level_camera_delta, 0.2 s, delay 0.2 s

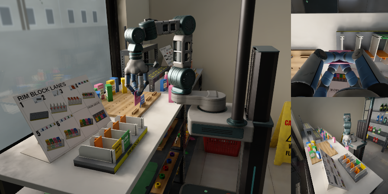R -49 315 1038, 0 100 0, -91 0 -41, 3, tips 0 -10 157, 10 0 157, 0 12 157, -12 0 156. Base. Camera 1395, -1 31 95, 100 4 0

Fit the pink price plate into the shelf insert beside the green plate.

R482515402499500500497t500528481i462499467m499462471r538499469 B500500500
